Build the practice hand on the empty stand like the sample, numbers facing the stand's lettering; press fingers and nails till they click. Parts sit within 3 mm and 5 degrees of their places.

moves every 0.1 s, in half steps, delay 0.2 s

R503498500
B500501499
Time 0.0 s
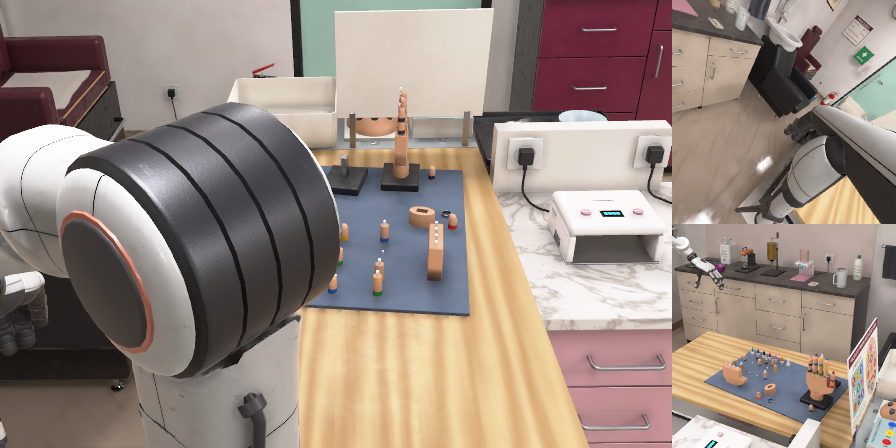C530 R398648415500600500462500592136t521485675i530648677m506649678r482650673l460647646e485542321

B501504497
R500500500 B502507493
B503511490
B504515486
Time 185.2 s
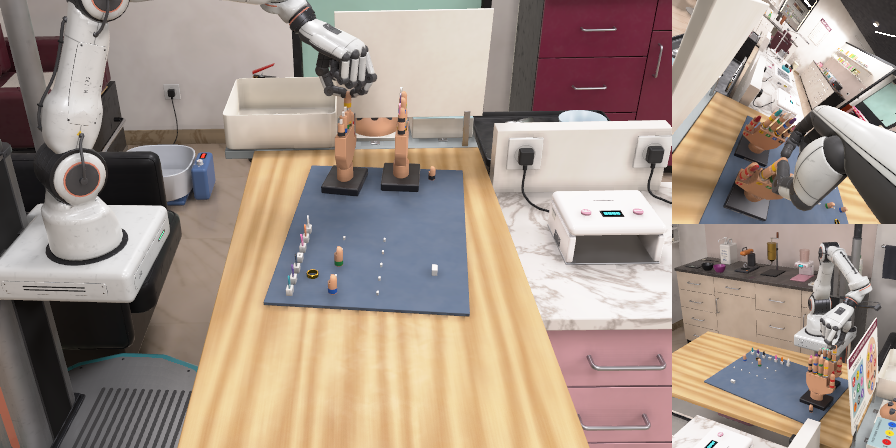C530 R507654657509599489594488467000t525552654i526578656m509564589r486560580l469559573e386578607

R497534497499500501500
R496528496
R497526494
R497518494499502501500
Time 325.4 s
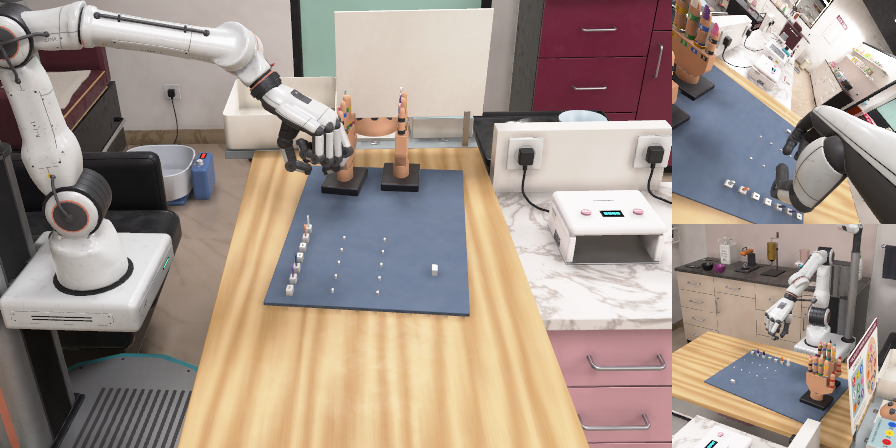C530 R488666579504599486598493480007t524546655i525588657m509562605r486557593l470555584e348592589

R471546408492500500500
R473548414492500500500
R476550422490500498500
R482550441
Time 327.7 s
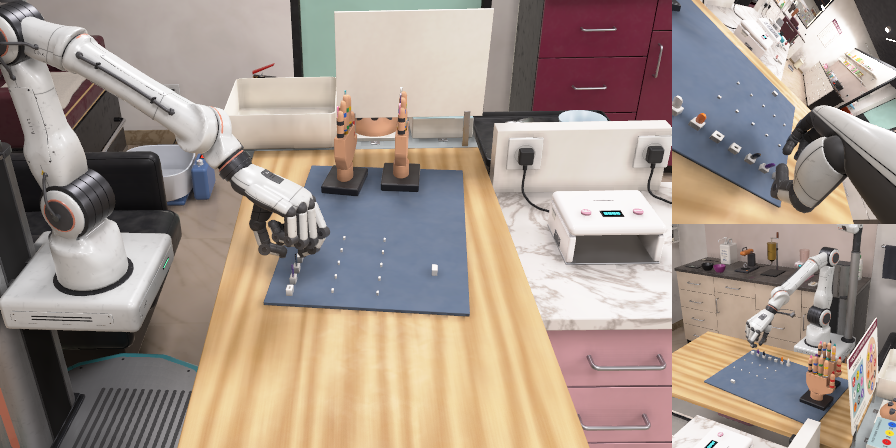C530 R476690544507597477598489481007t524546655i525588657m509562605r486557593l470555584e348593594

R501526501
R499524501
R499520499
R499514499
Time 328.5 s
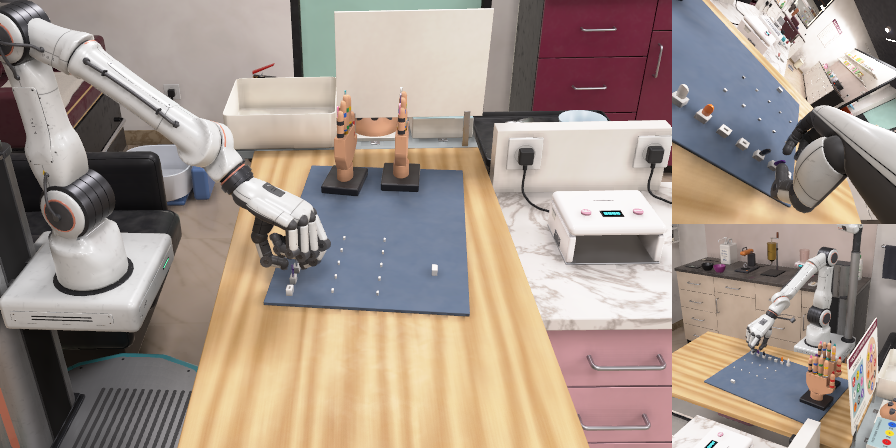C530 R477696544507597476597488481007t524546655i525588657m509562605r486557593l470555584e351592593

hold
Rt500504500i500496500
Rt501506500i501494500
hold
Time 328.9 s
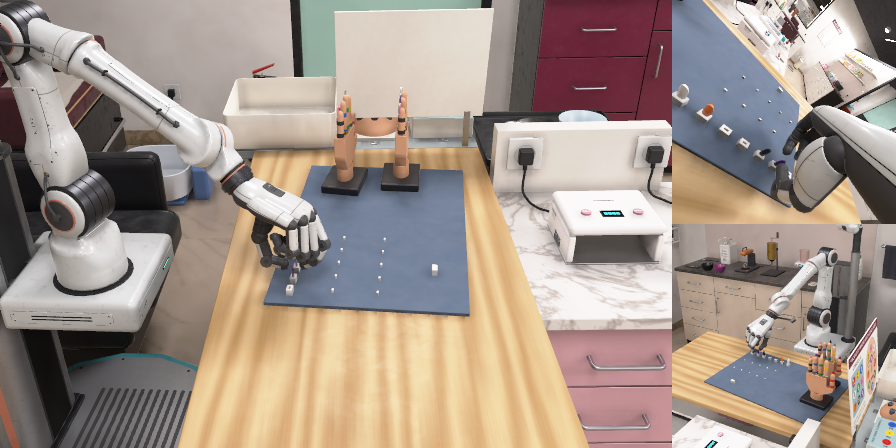C530 R477697544507597476597488481007t524546655i525588657m509562605r486557593l470555584e351592593

Rt500503499i501494499
Rt500502500i501494500
Rt500502500i501495500
Rt500503500i500495500
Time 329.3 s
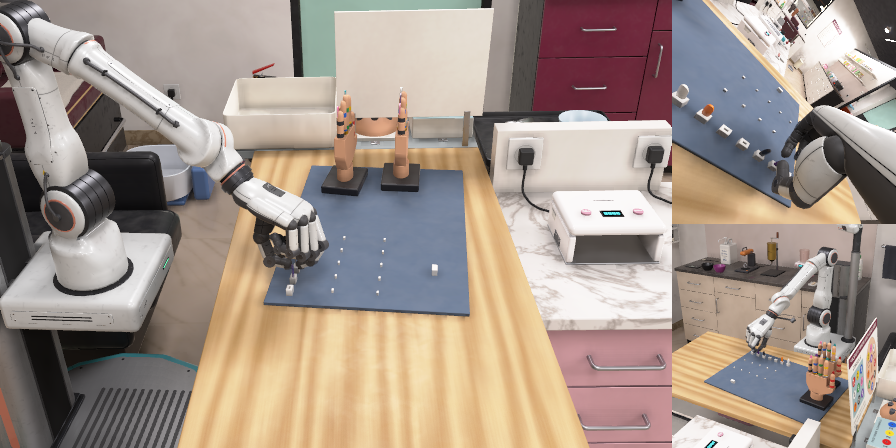C530 R477696544507597476597488481000t525552655i526580657m509561605r486557593l470555584e351592593

Rt500504500
R500498500t500504500
R500490500t500502498i500497498
R499480501t501505496i502493495m500500496r500501497l500501497
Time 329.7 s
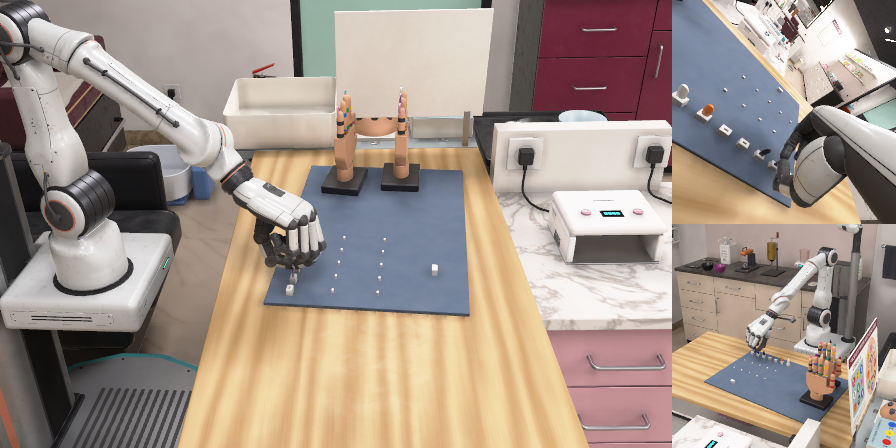C530 R477696544507597476597488481000t524555655i526576658m509561605r486557593l470555584e351592593

R501464507t501509494i502489493m500499495r500500496l501500496
R503452516m500500495r500500496l501501496
R508440536500502500500t501510495m500500495r500500496l501501496
R514436557m500500495r500501496
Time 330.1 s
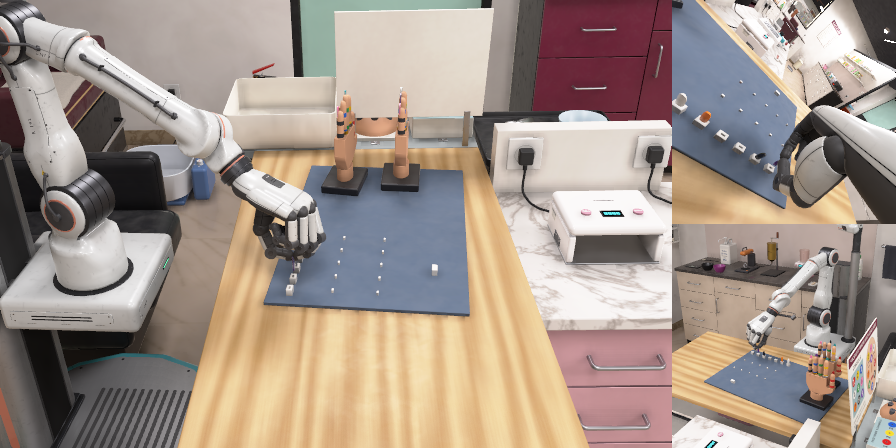C530 R477691545508597476597488481000t525556654i527575656m509561601r486557590l470556581e349593594

R519434575501502501500m500500496r500501496l500501497
R520438585501504501500m500500496r500501496l500501497
R522444590m500500496r500501496l500501497
R522448590501502501500
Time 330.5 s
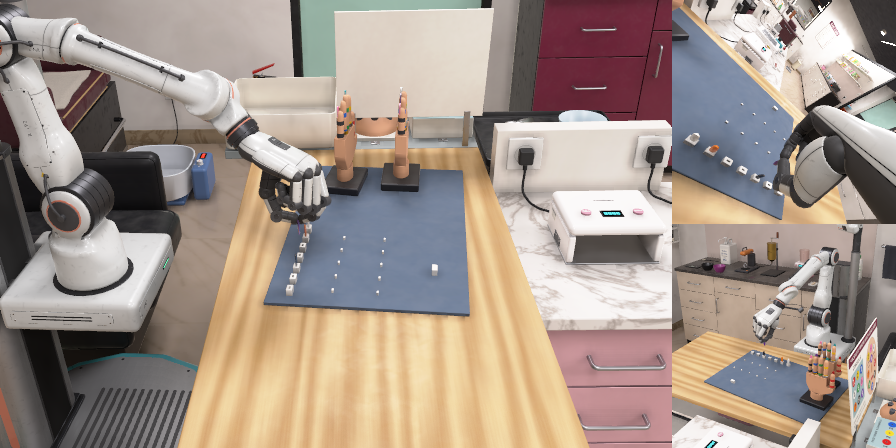C530 R480677559507597476597488479000t525556654i527575656m510561595r486558585l470558577e343594593

R523450595501502501500m500501497r499501497l500501497
R525454596501502501500
R523456595501502501500m500502498r500502498
R523458595503502500500
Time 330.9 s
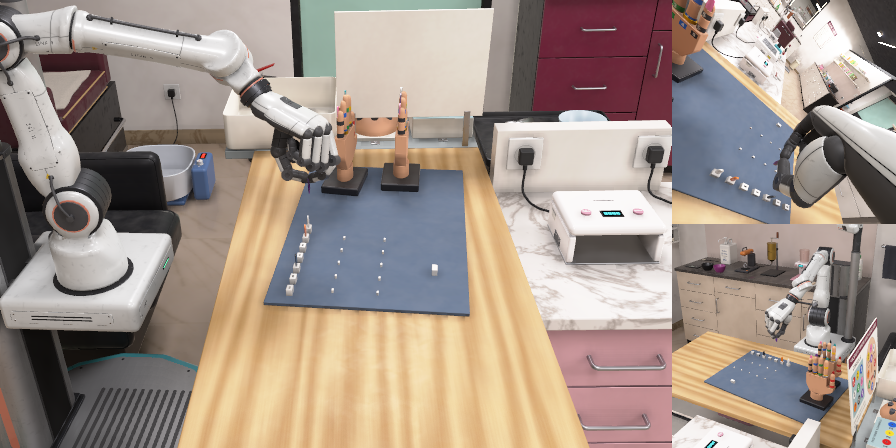C530 R485666579506597476597488477000t525556654i527575656m510562590r486559581l469559573e345593587

R523458598503502500500
R523460598501502501500
R523462598501502501500
R525464596501502501500
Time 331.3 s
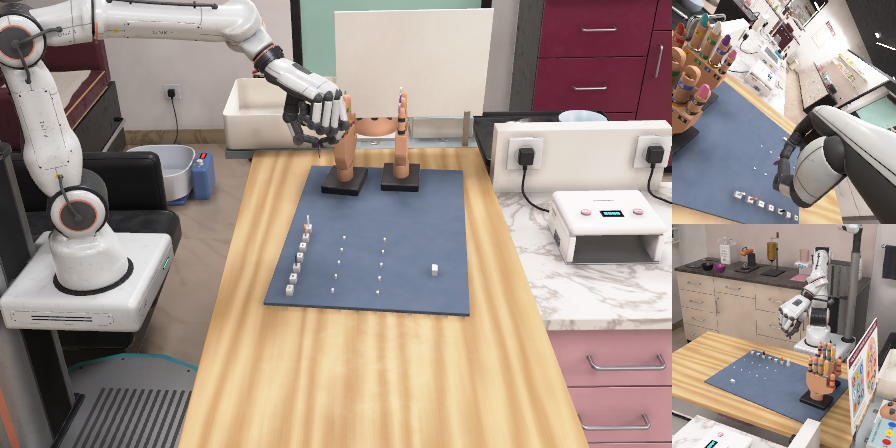C530 R491656600506597476596488475000t525556654i527575656m510564589r486560579l469559572e353592586

R525464596503502500500
R522466596503502500500
R522466593
R520470585500502500500
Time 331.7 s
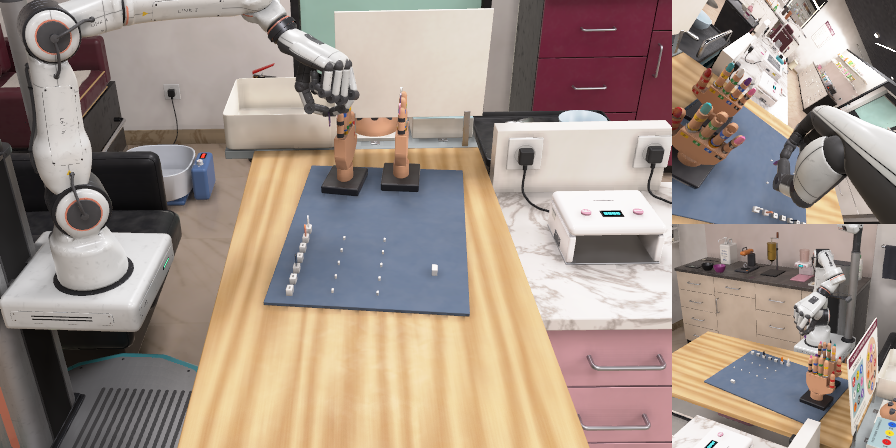C530 R496648621505597476596488473000t525556654i527575656m510564589r486560579l469559572e366591591

R517478570
R514484557
R508490536
R505496520503500500500
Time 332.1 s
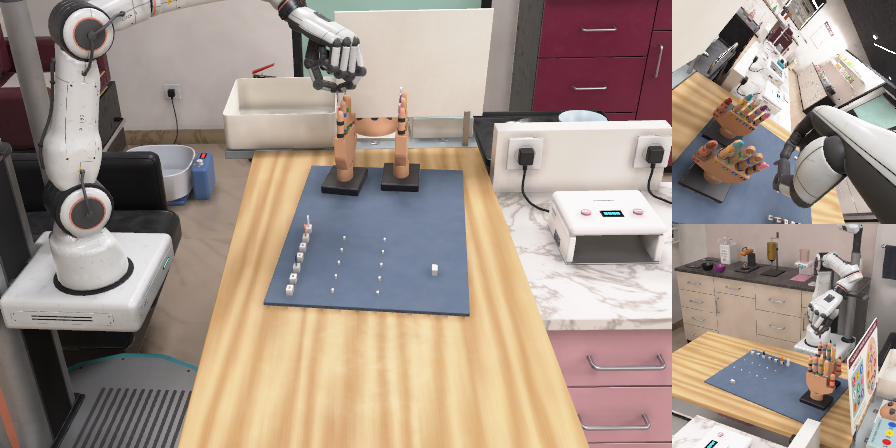C530 R501643639504597475595488472000t525556654i527575656m510564589r486560579l469559572e378593600

R501498507t501508496i502491496r499501499
Rt500505498i501495498
R499498499t500504498i501496498
hold
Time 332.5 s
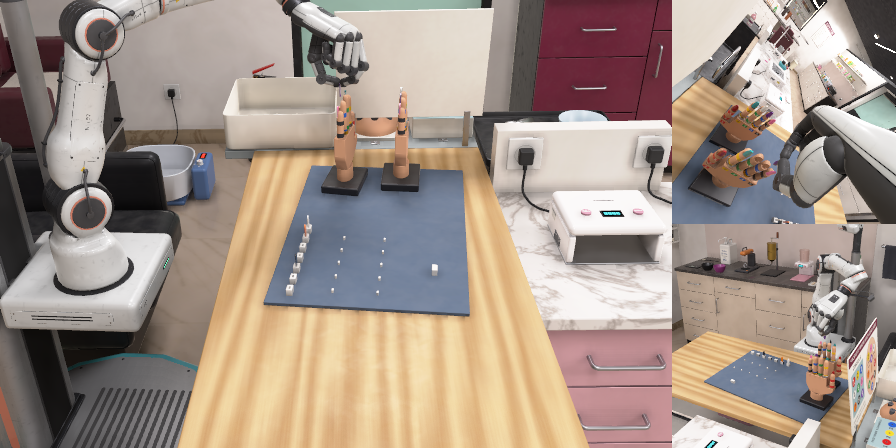C530 R502642644504597476595489471000t525556654i527574656m510564589r486560579l469559572e382595603

Rr500501500
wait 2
Rt501505498i501495498
Ri501494497
R497496497
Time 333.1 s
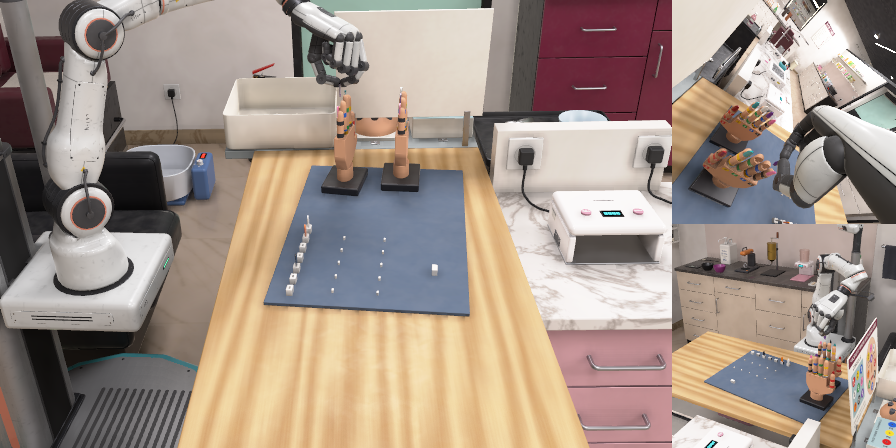C530 R502642644504597476595489471000t525555654i527574657m510564589r486561579l469559572e382594603

R496496496t500506497
Rt500507497i501494497
hold
hold
